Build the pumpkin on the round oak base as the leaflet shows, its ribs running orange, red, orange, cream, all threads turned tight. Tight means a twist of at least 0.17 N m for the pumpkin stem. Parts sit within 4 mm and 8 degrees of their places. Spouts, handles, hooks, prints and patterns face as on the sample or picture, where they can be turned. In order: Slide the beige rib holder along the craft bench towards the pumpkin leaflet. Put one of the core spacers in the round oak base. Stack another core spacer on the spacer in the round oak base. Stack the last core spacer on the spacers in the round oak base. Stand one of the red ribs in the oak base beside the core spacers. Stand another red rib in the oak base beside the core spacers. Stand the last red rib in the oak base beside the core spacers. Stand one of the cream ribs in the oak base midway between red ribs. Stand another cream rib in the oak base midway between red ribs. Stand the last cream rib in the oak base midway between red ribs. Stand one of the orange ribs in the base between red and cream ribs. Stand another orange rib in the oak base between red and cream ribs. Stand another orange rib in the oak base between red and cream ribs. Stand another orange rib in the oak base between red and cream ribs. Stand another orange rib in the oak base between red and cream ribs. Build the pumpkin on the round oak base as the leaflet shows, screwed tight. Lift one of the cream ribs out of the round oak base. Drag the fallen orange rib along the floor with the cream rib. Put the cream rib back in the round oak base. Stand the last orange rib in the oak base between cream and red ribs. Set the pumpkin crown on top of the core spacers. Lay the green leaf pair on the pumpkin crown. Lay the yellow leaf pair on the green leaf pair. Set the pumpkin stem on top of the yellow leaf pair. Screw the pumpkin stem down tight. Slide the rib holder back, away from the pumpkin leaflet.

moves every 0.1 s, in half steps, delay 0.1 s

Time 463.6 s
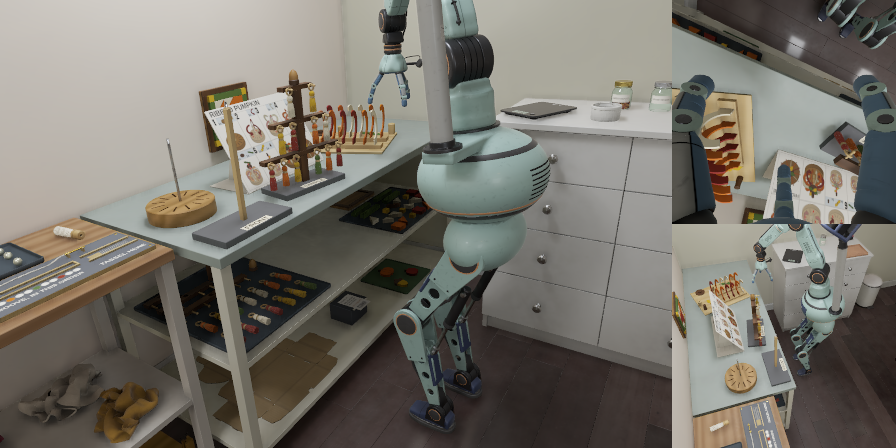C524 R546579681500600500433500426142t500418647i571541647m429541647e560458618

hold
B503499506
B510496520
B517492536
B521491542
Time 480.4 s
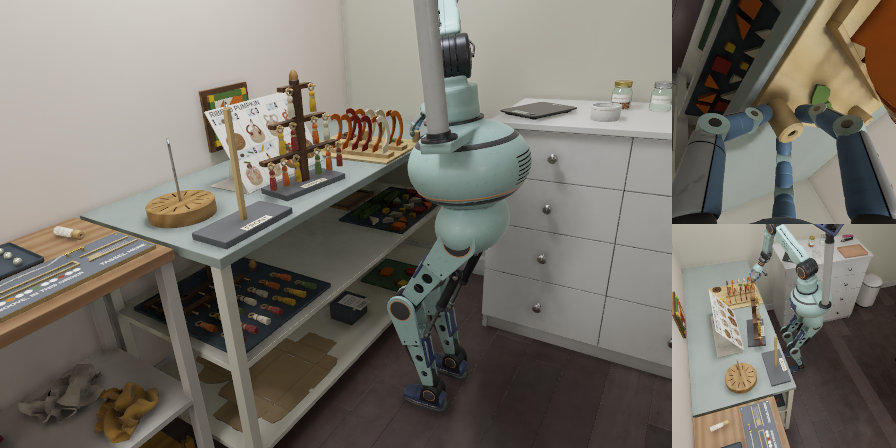C524 R574623735452584525426445540028t500478647i518511647m480511647e586495681

R500500500i490494495
R500494500i490495495
R500486500m511494495
R500478500
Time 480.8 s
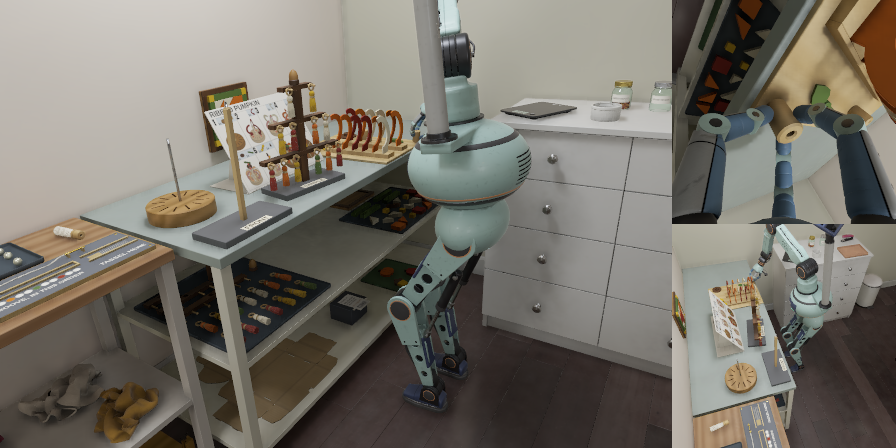C524 R574622735452584525426445540025t500479646i517509646m481510646e586493681

R500474500
R500474500
R500480500
R500488500
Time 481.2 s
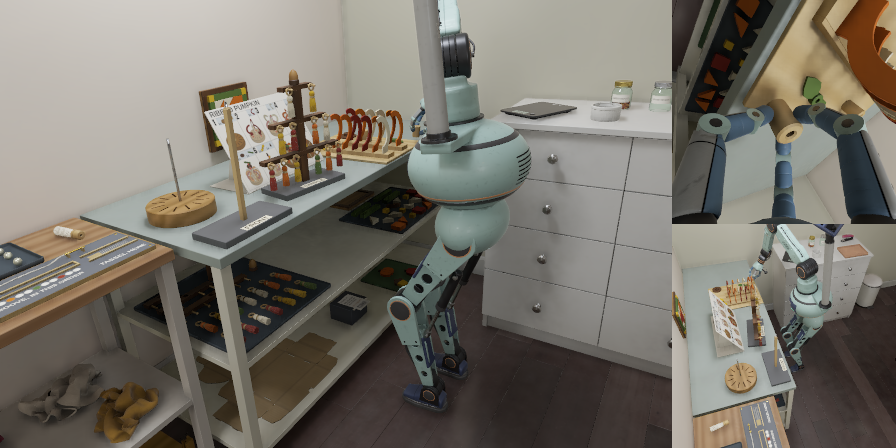C524 R574617734452584525426445540025t500479646i517509646m481510646e586490678

hold
hold
hold
R500484500
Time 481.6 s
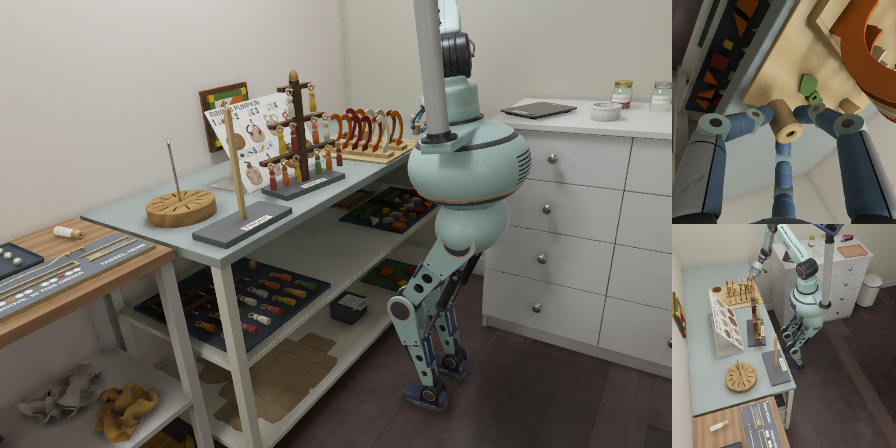C524 R574616734452584525426445540025t500479646i517509646m481510646e586489678

R502462500
R506436499
R507418497
R511402496i490496495
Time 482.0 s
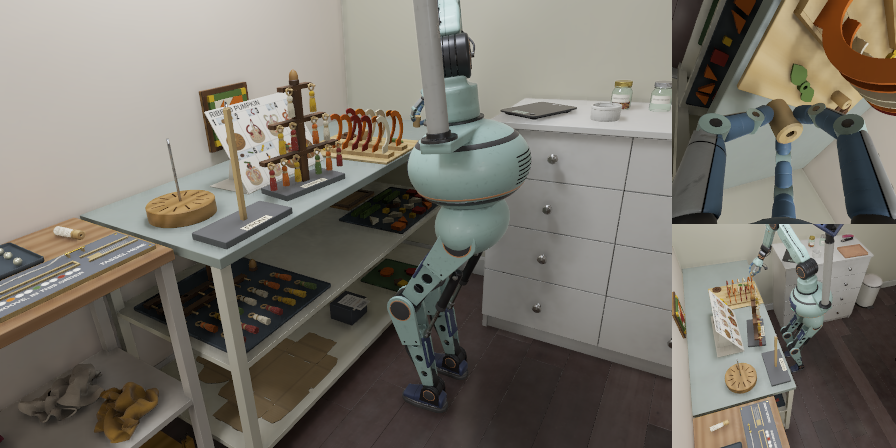C524 R575603734452584526426445540025t500479646i517509646m481510646e585481672

R517396495t500509496i489496495
R519394492500502500500t500510496i487495495m514493494
R519394490t500512495i486494494m515492493
R520394490i485493493m516491492
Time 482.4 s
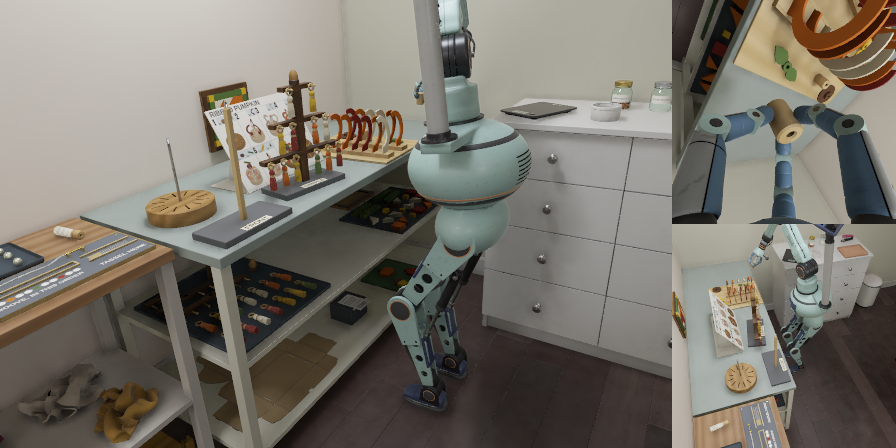C524 R578583733452584526426445540025t500480646i517510646m481510646e584471662

R521394492
R521394492498502500500
R521394492
R521394492
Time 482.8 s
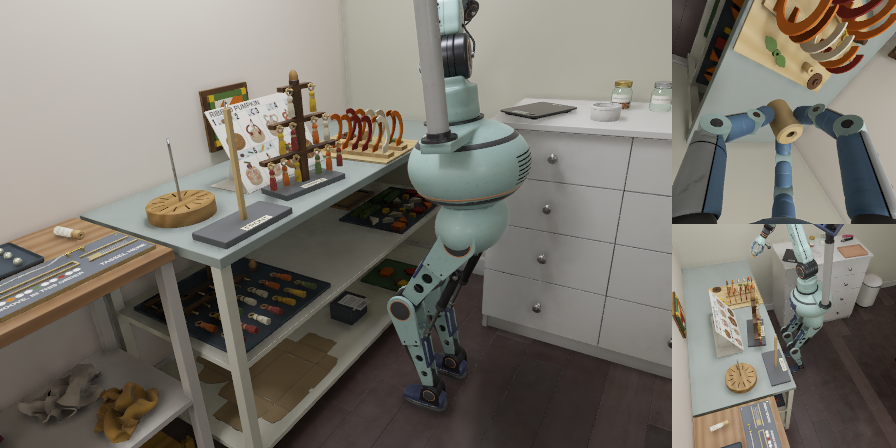C524 R583557730453584526427446542024t500480646i517510646m481510646e581459647

R521394492500500500500
R521396492
R521400492500502500500
R519412492
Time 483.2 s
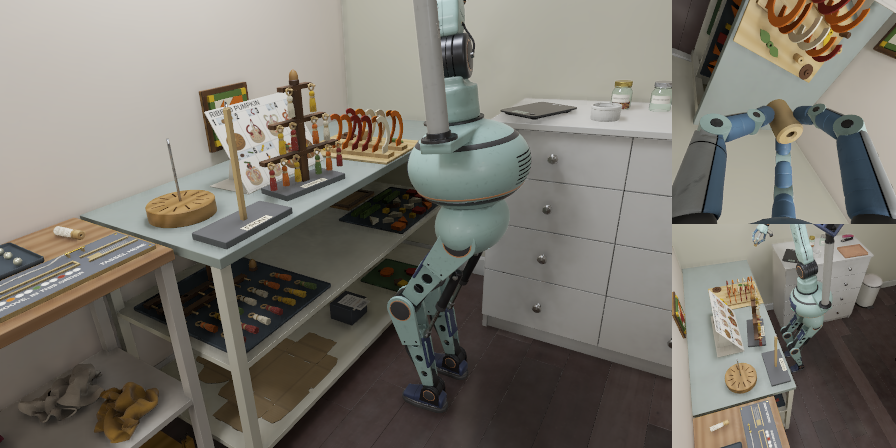C524 R588535728454584527427446542024t500480646i517510646m481510646e580455638

R515422495
R511444496
R508462498
R504480499
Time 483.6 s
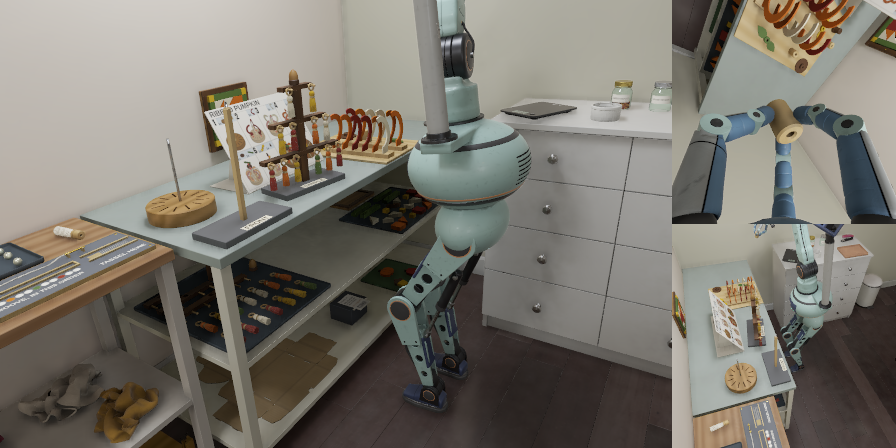C524 R590521727454584527427446542024t500480646i517510646m481510646e579454635

hold
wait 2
B500500503
B500500508
Rm517492492 B500500514
